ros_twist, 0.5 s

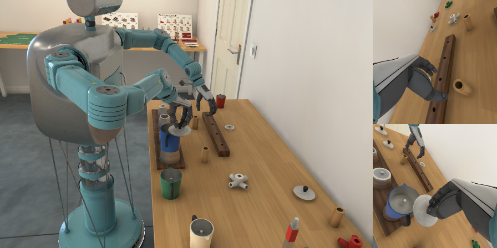R 421 -103 1015, 1 0 -100, 78 62 0, 10, tips 15 31 125, 21 56 126, 4 57 125. L 510 266 901, 1 0 -100, -84 55 -1, 64, tips 15 -7 125, 21 -86 126, 4 -86 126. Base. Camera 521 -1055 1532, -7 88 -48, 99 11 5

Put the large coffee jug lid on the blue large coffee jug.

right_twist: {linear: {x: -0.076, y: 0.086, z: -0.022}, angular: {x: -0.01, y: 0.02, z: 0.27}}
right_gripper: {position: 0.000}
right_thumb: {thumb_x: 0.000, thumb_y: 0.000, thumb_z: 0.000}
right_index: {index_x: 0.000, index_y: 0.000, index_z: 0.000}
right_middle: {middle_x: 0.000, middle_y: 0.000, middle_z: 0.000}
left_twist: {linear: {x: 0.213, y: 0.037, z: -0.059}, angular: {x: -0.02, y: 0.03, z: 0.80}}
left_gripper: {position: 0.064}
left_thumb: {thumb_x: 0.000, thumb_y: 0.000, thumb_z: 0.000}
left_index: {index_x: 0.000, index_y: 0.000, index_z: 0.000}
left_middle: {middle_x: 0.000, middle_y: 0.000, middle_z: 0.000}
cmd_vel: {linear: {x: 0.000, y: 0.000}, angular: {z: 0.000}}
